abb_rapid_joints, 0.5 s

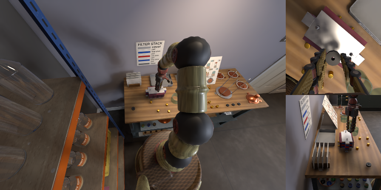R joints 19 14 32 93 0 41 -47, 552 -175 152, 0 0 -100, 48 -88 0, 33. Torso joints 265. Base. Camera 44 166 925, 52 -19 -83, -34 -94 0
MoveAbsJ [18.5,14.1,32.2,92.9,-0.4,40.6,-47.2], vmax, fine, tool0;
g_MoveTo 33.1;
Set_torso [265.2];
Set_base [0.0,0.0,0.0];

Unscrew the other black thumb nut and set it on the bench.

MoveAbsJ [12.1,9.1,34.1,98.9,0.0,37.8,-19.7], vmax, fine, tool0;
g_MoveTo 26.1;
Set_base [0.0,-0.1,0.0];
